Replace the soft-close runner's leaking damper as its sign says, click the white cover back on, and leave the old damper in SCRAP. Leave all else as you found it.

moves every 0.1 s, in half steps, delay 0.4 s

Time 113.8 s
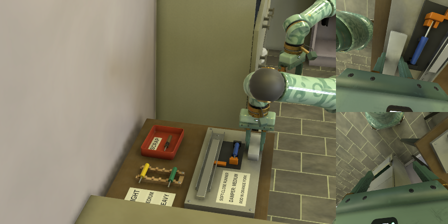C528 R610712710501600500436500424110e661649760 L573740647500600500402500522034e565653582

L501486498
L499472497
L491460495
L480458487
L463472480e515514464
L451492472e511530462
L445502471
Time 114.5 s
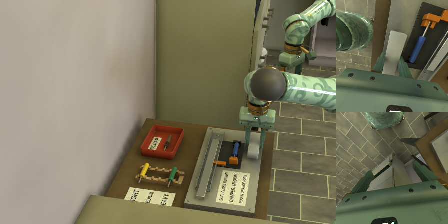C528 R610712710501600500436500424110e661649760 L573737646500600500402500522034e566652581

L448502470
L463506477
L478508486
L490506494
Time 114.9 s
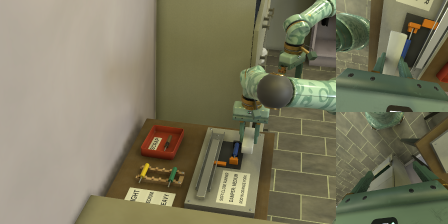C528 R610712710501600500436500424110e661649760 L566731643500600500402500522034e569654574

hold
hold
hold
L502500501
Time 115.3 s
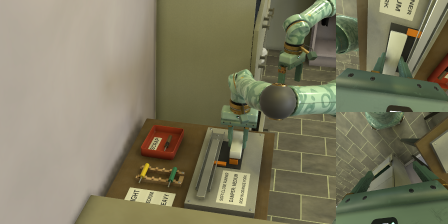C528 R610712710501600500436500424110e661649760 L557733638500600500402500522034e570658569

L500504500
L500506500
L500508500
L500508500
L500508500
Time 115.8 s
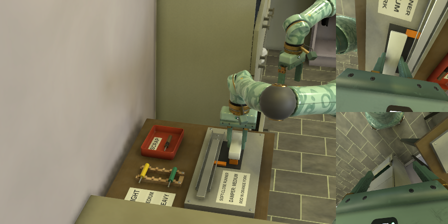C528 R610712710501600500436500424110e661649760 L557733638500600500402500522034e570658569

L500508500
L501510498
L503510499
L503508499
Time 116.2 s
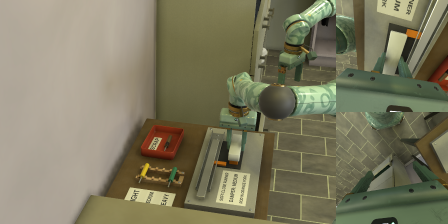C528 R610712710501600500436500424110e661649760 L556735638500600500402500522034e570659570

L500508500
L500508500
L500508500
L501512498
